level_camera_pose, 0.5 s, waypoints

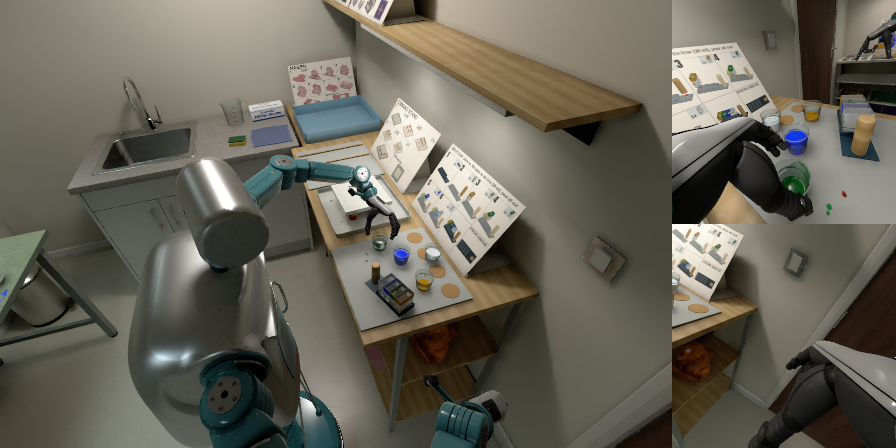R 244 805 285, -8 96 26, 96 0 29, 71, tips 15 -12 123, 16 105 124, 6 43 74. L 106 851 896, -15 85 -50, -96 0 30, 72, tips 15 -3 125, 21 -90 125, 4 -90 125. Base. Camera 1832, -4 66 75, 100 6 0
R561701321492596526596500529071t500500500i500500500m500500500 L526713474485585450404500530072t500500500i500500500m500500500 B500500500

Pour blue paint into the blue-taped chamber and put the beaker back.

Ri500499500 L540701469492585448401500516073t500501500
